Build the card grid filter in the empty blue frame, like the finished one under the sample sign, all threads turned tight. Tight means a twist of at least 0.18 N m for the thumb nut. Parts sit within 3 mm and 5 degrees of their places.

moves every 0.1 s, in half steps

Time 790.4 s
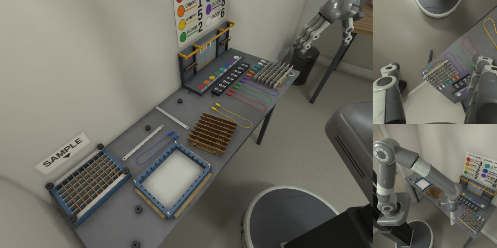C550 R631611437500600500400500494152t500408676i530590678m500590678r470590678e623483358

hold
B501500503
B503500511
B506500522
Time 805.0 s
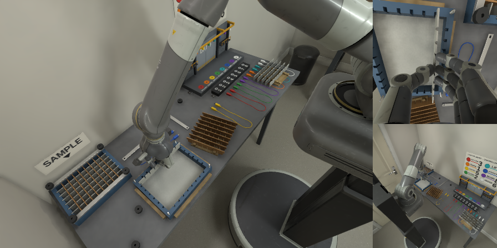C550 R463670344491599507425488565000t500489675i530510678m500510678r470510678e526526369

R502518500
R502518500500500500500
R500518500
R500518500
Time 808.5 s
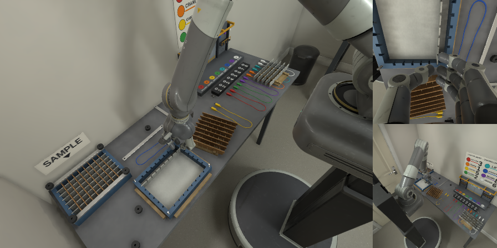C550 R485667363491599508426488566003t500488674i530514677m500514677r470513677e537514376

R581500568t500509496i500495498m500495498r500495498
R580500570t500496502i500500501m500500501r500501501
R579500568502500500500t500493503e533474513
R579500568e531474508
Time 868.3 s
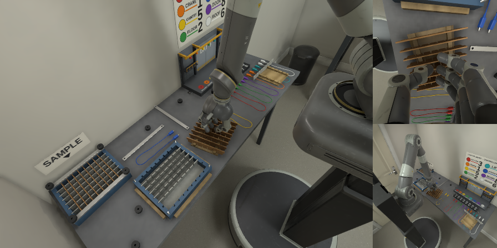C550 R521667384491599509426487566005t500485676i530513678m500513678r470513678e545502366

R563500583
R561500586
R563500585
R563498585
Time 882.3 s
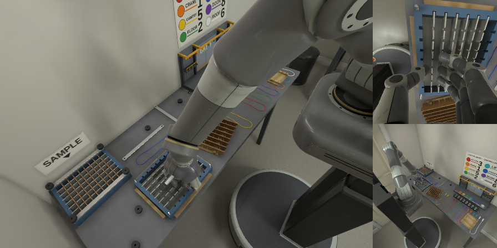C550 R486669325492599508426488566014t500478677i530517678m500516678r470515678e538515307

R500474500
R498486500
hold
hold
hold
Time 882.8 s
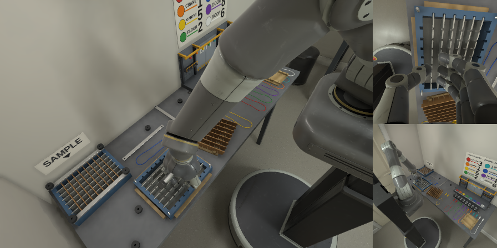C550 R486667325492599508426488566013t500481676i530516678m500517678r470516678e540513307

Rt500495502i500509503m500506502r500510503
Rt500474507i500528506m500526506r500539507
Rt500451506i500577497m500547505r500572500
Rt500436499i500586486m500562499r500593479
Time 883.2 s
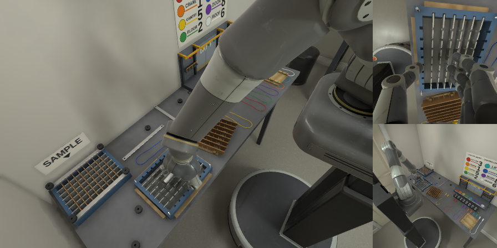C550 R486667325492599508426488566075t500451683i530565684m500550685r470567684e540513307

Rt500450495i500567481m500548495r500570474
Ri500540478m500530494r500538478
Rt500484495i500519486r500513490
Rt500490496i500513490m500505498r500508493
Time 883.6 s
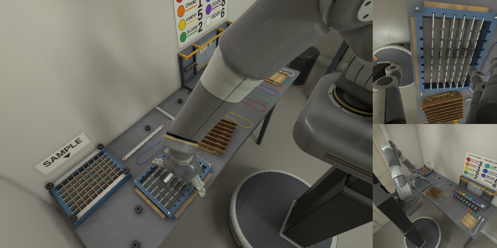C550 R486667325492599509426488566152t500411678i530620661m500589679r470618663e540513307

Rt500496498m500500499
R502500504500504500500t500508499m500491500
R503500508500506500500t500511500m500489500
R505500508500506500500t500510499m500489499
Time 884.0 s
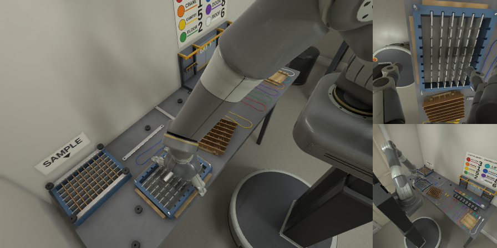C550 R486667326492599509428488568139t500417677i530625657m500580679r470621660e540513307

R505500510500508500500t500509499m500490499
R505498510500508500500t500507499m500489499
R505500510500508500500t500507500m500488500
R507500513500512502500t500506500m500487500
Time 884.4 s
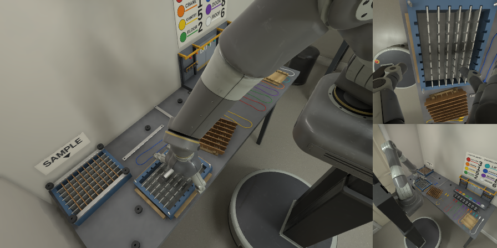C550 R487667328493599509432488573117t500426676i530625657m500566678r470621660e540513307

R512500521500518502500t500507500m500487501
R514498525500522500500t500508499m500487500
R512498525500524500500t500508500m500488500
R512500525502524500500t500509500m500488500
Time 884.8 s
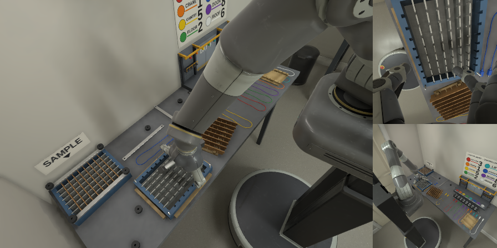C550 R490667334494599511446488583094t500434676i530625657m500551678r470621660e540512308

R514500525502522500500t500509500m500488500
R516500527500524500500t500510500m500488500
R514500531500528500500t500510500m500488500
R515500533502528500500t500510500m500488500
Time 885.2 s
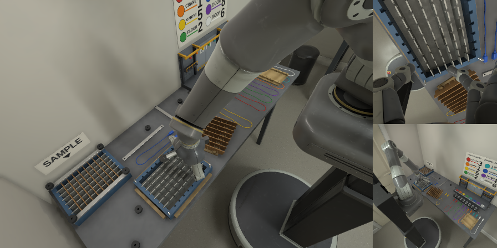C550 R493667340496599512464487592069t500445676i530625657m500537678r470621660e540513308

R517500533502528500500t500509500m500488500
R519500533502528500500t500511500m500488500
R517500533502528502500t500512500m500488500
R516500531500528502500t500512500m500488500
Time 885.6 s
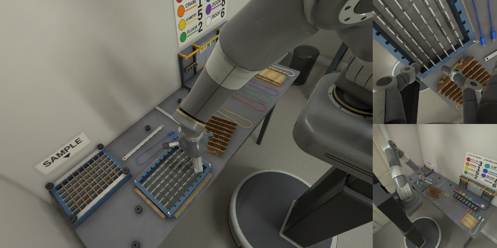C550 R497667347498599514486486598043t500456676i530625657m500523678r470621660e539513308

R517500533500528500500t500512500m500489500
R517500533502530500500t500512500m500494500
R516500531502530500500t500513500m500496500
R516498531500528500500t500513500
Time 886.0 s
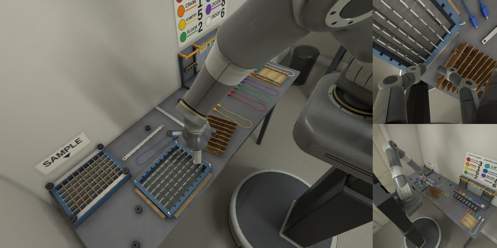C550 R501667354501599514509486599021t500470676i530625657m500515678r470621660e538514309

R517500533500528500500t500513500
R515500533502526500500m500499500
R514500527502524498500t500504498i500499501m500493497r500502498
R514500525502522498500t500505500i500499500m500499500r500504497
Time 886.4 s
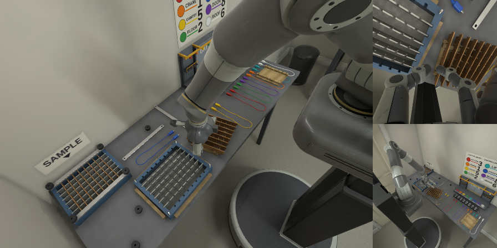C550 R504667361505599514528485595007t500480675i530625657m500511677r470621660e537516310

R512500527502522500500t500504499i500499501m500495498r500503497
R512500527500522500500t500500501i500501499m500503501
R512500525500522500500t500502500i500501499r500502498
R509502517500516500500
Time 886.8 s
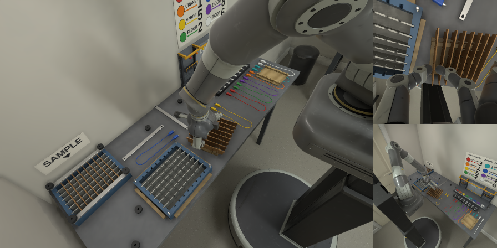C550 R507667367507599514544485589006t500483676i530623659m500512678r470624657e535517311

R507506508500508500500i500502498
R502508504502504500500
R500508504
R500508502500502500500
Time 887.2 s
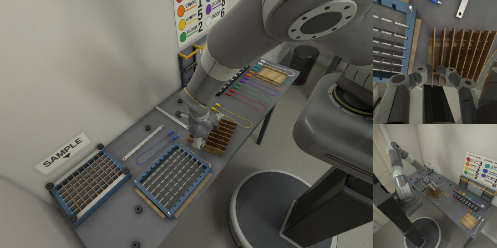C550 R508669368508599514546484587006t500484676i530623658m500513678r470624657e534519312

R502508502
R502504502
hold
hold
R500512500
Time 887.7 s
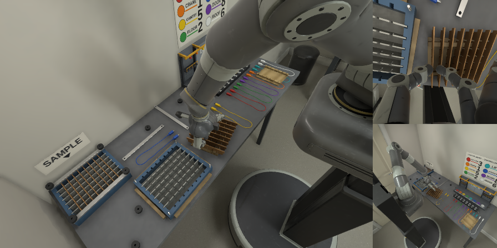C550 R508669368508599514547484587006t500484676i530623658m500513678r470624657e533519312

R502524500
R500530500
R500532498
R500526500
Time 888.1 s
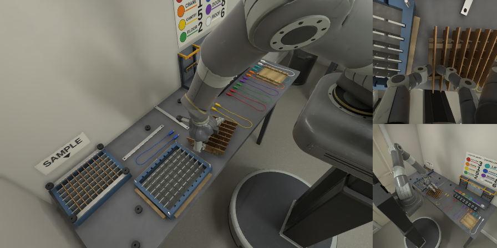C550 R508676368508599514547484587006t500484676i530623658m500513678r470624657e529524314

R500518500
hold
R502502502
Rm500502501
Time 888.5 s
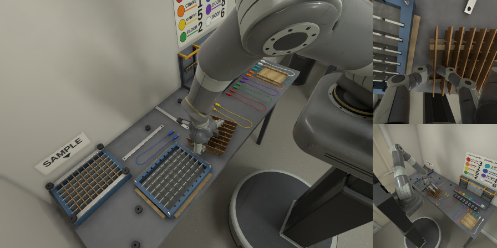C550 R508678368508599514547484587005t500484676i530623658m500512677r470624657e528525314

hold
Rt500504500i500501499m500498501
Rm500497501
Rt500504500m500496500
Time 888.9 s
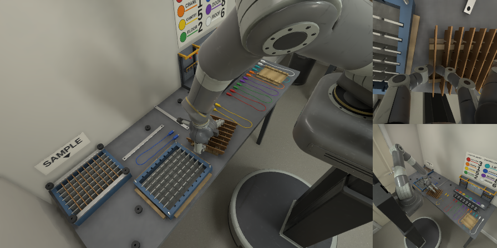C550 R508678368508599514547484587001t500486676i530623659m500510678r470624657e528525315

Rt500501500m500499500
Rt500505498i500501499m500492496r500497503
Rt500510495i500497503m500484492r500493506
R500500500t500513493i500493506m500479489
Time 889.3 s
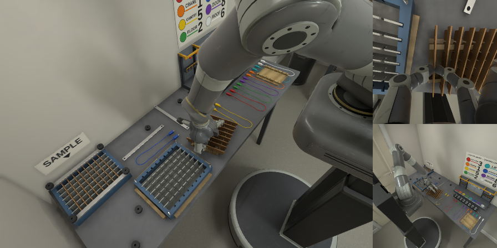C550 R508678368508599514547484587000t500487675i530621660m500509677r470622659e528525315

R500490500t500513494i500491507r500492506
R500478500i500491507r500492506
R500464500i500493505r500492506
R500454500i500495503r500492505
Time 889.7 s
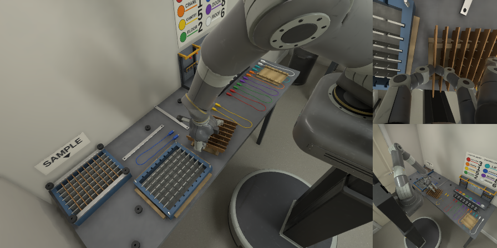C550 R508674368508599514547484587000t500488675i530611668m500508677r470612667e531522314

R500460500i500497502r500492505
R500474500i500496502r500492505
R500488500i500495503r500492505
hold
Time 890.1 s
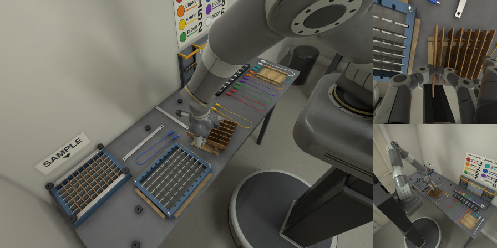C550 R508667368508599514547484587000t500488675i530606671m500508677r470603673e534517312

Ri500495503r500496502
hold
R500498500
R500488500r500498501
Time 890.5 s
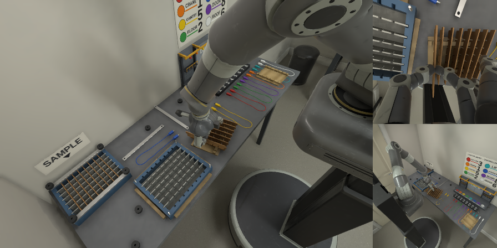C550 R508667368508599514547484587000t500488675i530601674m500508677r470599675e534518312

R496478496500502500500
R474476478498508500500
R451480458496516500500
R433490443496522502500
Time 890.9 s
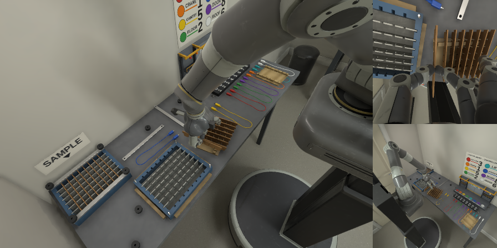C550 R502662363508599512553486584000t500488675i530601674m500508677r470598676e537517307

R427502435496524502500e496538454
R440520446496520502500e487546465
R457536463496514502500
R479536484498508502500
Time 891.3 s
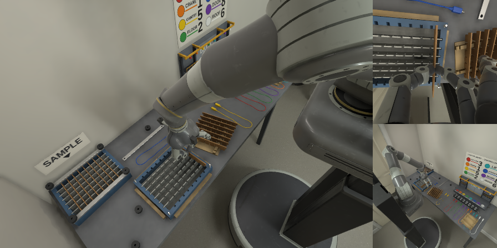C550 R489666351509599508565488575000t500488675i530601674m500508677r470597676e534527299

R496528496
R502516500
hold
hold
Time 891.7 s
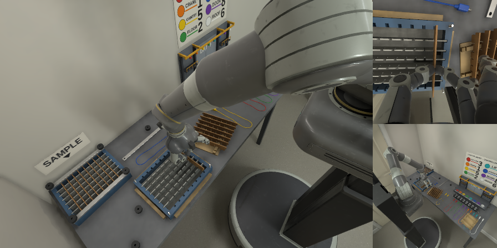C550 R488670350508599508566489574000t500488675i530601674m500508677r470597676e533529300

hold
R502504502498498500500
R502512502
R502516500
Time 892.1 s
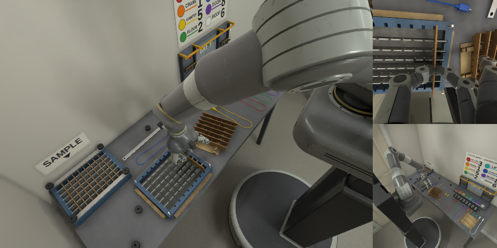C550 R489671351508599507566489575000t500488675i530601674m500508677r470597676e532530301

R500518498
R500518500
R500516502
R500514502
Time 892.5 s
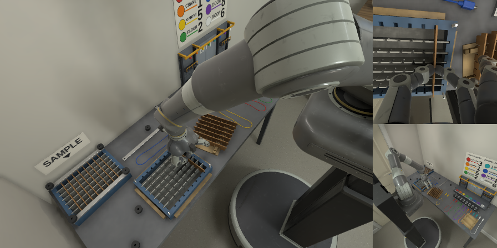C550 R489675351508599507566489575000t500488675i530601674m500508677r470597676e530532301

R502514500
hold
hold
hold
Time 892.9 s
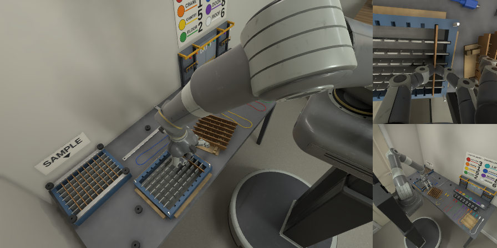C550 R489677351508599507566489575000t500488675i530601674m500508677r470597676e530533301

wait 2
Rt500506498m500490496
Rt500499500m500499500
Rt500498500m500501500
Rt500497500m500503500
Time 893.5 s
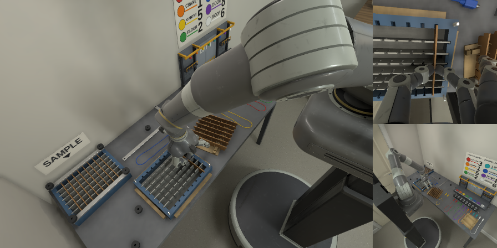C550 R489677351508599507566489575000t500487675i530601674m500510678r470597676e530533301

Rt500496500m500503500
Rm500503500
hold
Rt500497500
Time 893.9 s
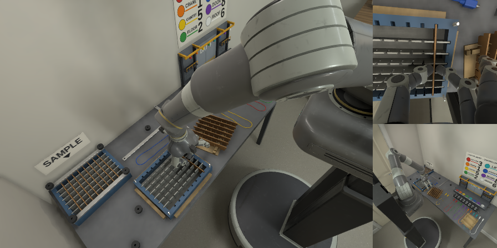C550 R489677351508599507566489575005t500484675i530601674m500512677r470597676e530533301

Rt500497500
Rm500502500
Rt500497501
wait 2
R500490500t500500502i500524483m500501501r500527481
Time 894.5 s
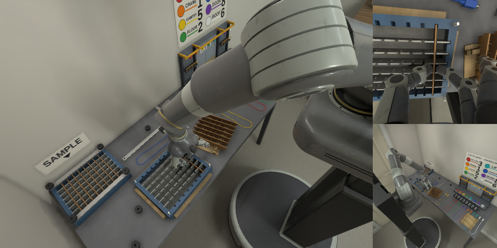C550 R489677350508599507566489575008t500482675i530601674m500513677r470598675e530533301

R500478502t500499501i500523483m500499500r500526482
R507460508500498498500t500505498i500514490m500491497r500517488
R517448519500494498500t500511495i500497502m500482492r500497502
R539462543502488500500t500502500i500504497m500502501r500504497
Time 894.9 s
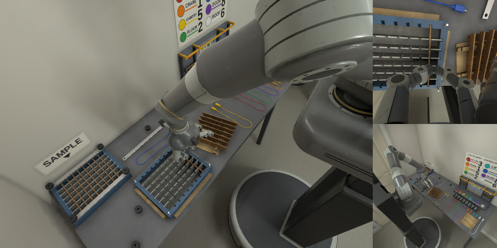C550 R492668354508599508563489577000t500486674i530618663m500505674r470617663e533527302

R563484563504482500500t500502500i500503497m500500501r500504497
R572496573504480498500t500498502i500506495m500507503r500507494
R568500569506480498500i500502498m500505502
R557510558504482498500i500505496
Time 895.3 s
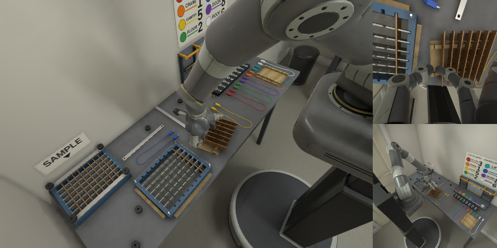C550 R507667369507599512550486585004t500485676i530622659m500512678r470624657e533519312

R541522541502488498500i500503497
R520526523i500502498
R506522506502498500500
R500512498
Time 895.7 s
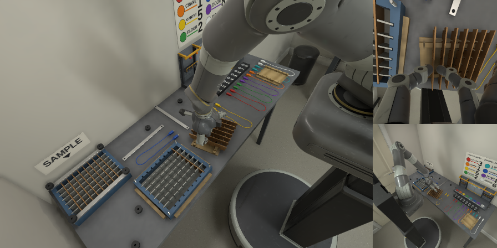C550 R511672373507599513546485587006t500484676i530625657m500513678r470624657e530519319

hold
hold
R500508500
R502516500
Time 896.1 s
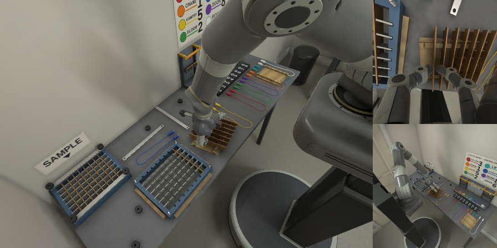C550 R511674373507599513546485587006t500484676i530625657m500513678r470624657e530520319

R500520500
R500520500500502500500
R502516500
R500512500
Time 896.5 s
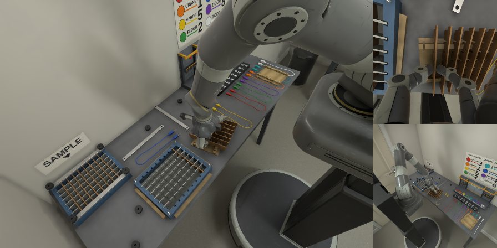C550 R511678373508599513547485587005t500484676i530625657m500513678r470624657e527523320

R500506500
hold
hold
Rt500505500m500496501
hold
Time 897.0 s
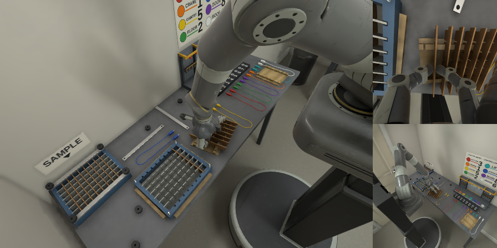C550 R511678373508599514547484587003t500485676i530625657m500511678r470624657e527524320

Rt500505500m500496500
Rt500502499m500496498
Rt500507497i500495504m500488494r500497503
Rt500512494i500493506m500480490r500494505
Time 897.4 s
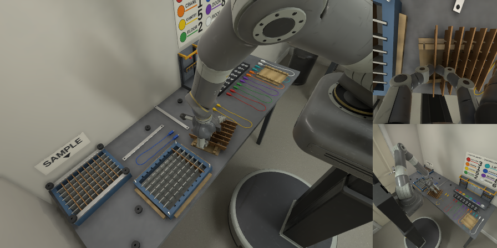C550 R511678373508599513547485587000t500487676i530624658m500510678r470624657e527524320

R500496500t500513493i500493506m500478489r500493506
R500486500t500514494i500492506r500492506
R500470500t500513494i500492506r500492506
R500458500i500492506r500492506
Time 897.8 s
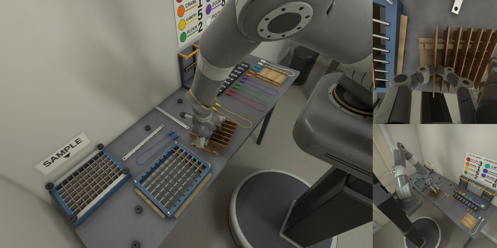C550 R511675373507599513547485587000t500488675i530614665m500509678r470615664e529521319

R500458500i500492505r500492505e522478476
R500468500i500492505r500492505
R500480500i500492505r500492505
Ri500492505r500492505
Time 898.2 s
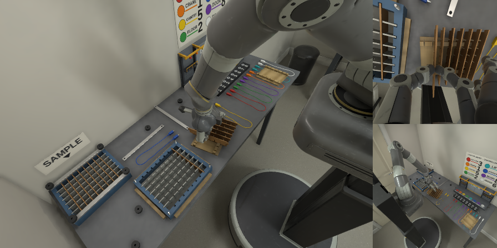C550 R511667373507599513547485587000t500488675i530605672m500509678r470606671e533517316

Rr500492504
Ri500497501r500492504
hold
R500492500i500499500r500496502
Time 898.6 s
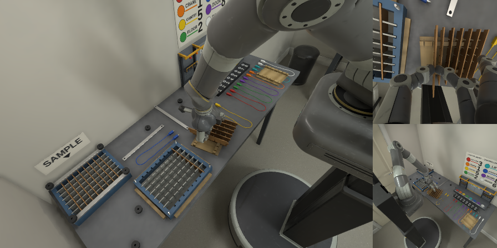C550 R511667373508599513547485587000t500488675i530599675m500509678r470597675e533517316

R500482500i500497501
R489476489500502500500
R467476466498508500500i500496502
R446482446498514500500
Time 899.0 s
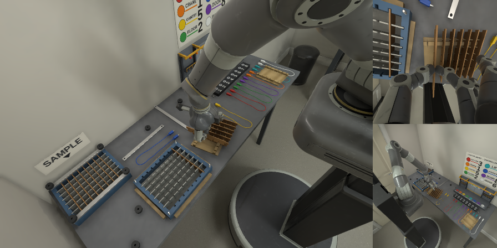C550 R507663370508599512550485586000t500488675i530596676m500509678r470595676e536516311

R432494431498516502500
R428500425496518502500
R426500423494518502500
R435512435496516502500
